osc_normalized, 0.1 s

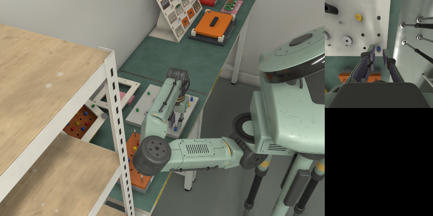R 479 -211 45, 0 0 -100, -95 32 0, 21. Base. Camera 451 755 1094, 6 -71 -71, -100 -8 0

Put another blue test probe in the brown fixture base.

[0.000, 0.000, -0.019, 0.000, 0.000, 0.000, 0.65, 0.000, 0.000, 0.000]
